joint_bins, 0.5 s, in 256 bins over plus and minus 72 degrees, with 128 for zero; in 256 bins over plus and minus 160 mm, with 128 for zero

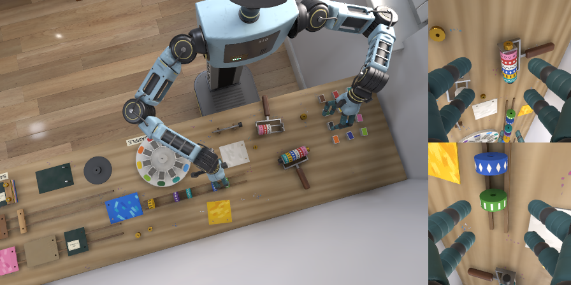R joints 59 57 -58 106 -110 79 43, 535 -226 104, 32 18 -93, -95 2 -32, 54, tips 19 -35 131, 19 35 131, -19 35 131, -19 -35 131. L joints 40 74 -24 126 -93 86 42, 443 259 201, 33 -26 -91, 94 1 35, 54, tips 19 35 131, 19 -35 131, -19 -35 131, -19 35 131. Torso joints 673. Base. Camera 515 -253 1164, -12 4 -99, 27 96 0

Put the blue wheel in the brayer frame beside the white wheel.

126 129 128 122 129 124 122 125 128 128 128 128 128 128 128 128 128 128 128 128 128 128 128 128 128 128 128 124 128 128 128 128 128 128 128 128 128 128 128 128 128 128 128 128
